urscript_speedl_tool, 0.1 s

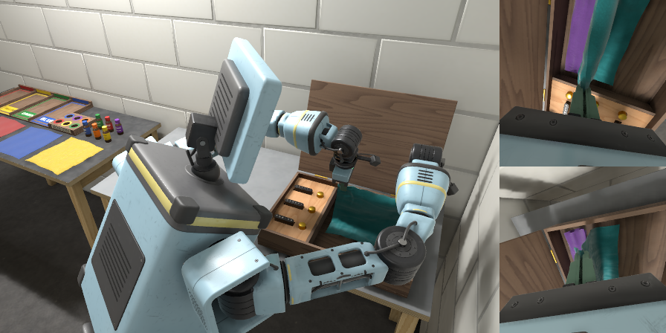R 464 719 834, 13 96 25, -44 28 -85, 2. L 283 719 930, 13 96 25, -44 28 -85, 2. Base. Camera 891, -2 56 83, 100 3 0

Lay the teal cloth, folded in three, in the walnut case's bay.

speedl(in_tool([0.001, -0.021, 0.028, 0.00, 0.00, 0.00]), a=5) # right
rq_move(255) # right
speedl(in_tool([-0.002, -0.017, 0.036, 0.00, 0.00, 0.00]), a=5) # left
rq_move(255) # left
set_base([0.000, 0.000, 0.00])
